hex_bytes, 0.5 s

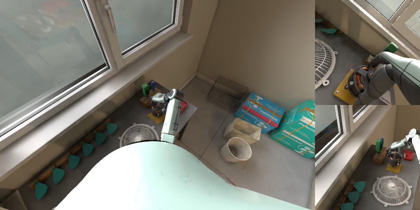R 4 818 528, 0 100 0, -76 0 65, 111, tips 19 -10 148, 30 119 151, 8 121 150, -13 49 76. Base. Head -8 56. Camera 935, 0 83 56, 100 0 0

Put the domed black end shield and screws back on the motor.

80080571A8008008001D17FF8747F780281D7FA8007A98008007FF80F800800800800800
